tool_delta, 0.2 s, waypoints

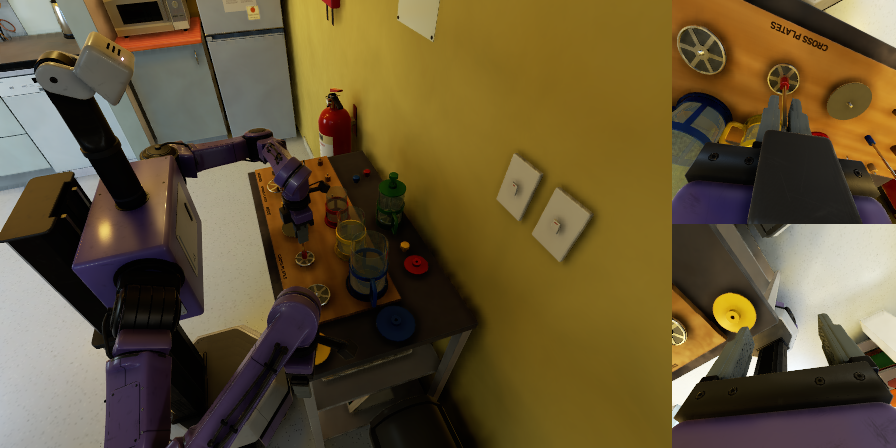R -80 701 294, 0 100 0, -6 0 -100, 81. L -118 706 674, 0 100 1, -45 0 89, 15. Base. Camera 818, -2 70 71, 100 3 0

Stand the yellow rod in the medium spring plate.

R499500500 L500500492500500500505 B500500500
